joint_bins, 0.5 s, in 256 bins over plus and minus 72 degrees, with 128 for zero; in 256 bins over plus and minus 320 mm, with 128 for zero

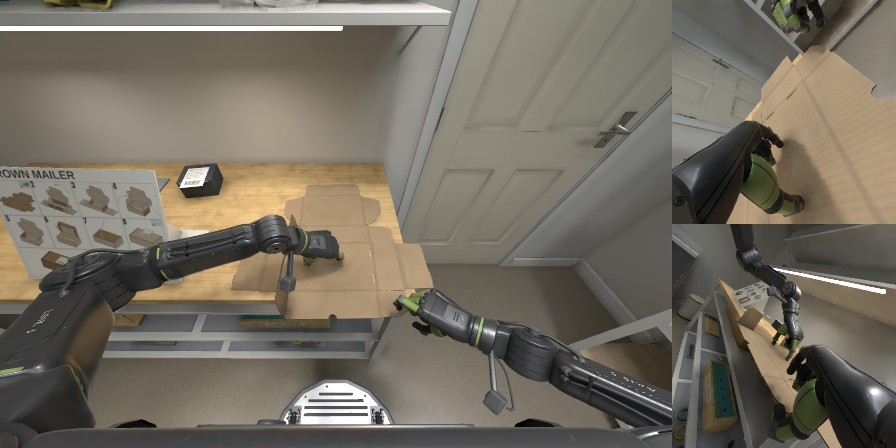R joints -29 73 -19 130 -10 8 50, 290 -163 887, 33 47 -82, 46 68 57, 29, tips 16 17 107, 16 77 108, 6 44 74, -10 40 66, -22 39 59. L joints 60 37 -80 108 57 -49 -13, 449 31 876, 27 4 -96, -19 98 -1, 52, tips 13 0 124, 14 -90 125, 6 -44 74, -10 -41 66, -22 -39 60. Torso joints 456. Base. Head 0 48. Camera 97 -2 1423, 67 0 -74, 0 -100 0

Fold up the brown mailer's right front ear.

157 121 99 119 122 125 131 75 128 128 128 128 128 128 128 128 128 128 128 128 128 128 128 127 128 128 127 127 129 128 98 129 127 128 128 128 128 128 128 128 128 128 128 128 128 128 128 128 128 128 128 128
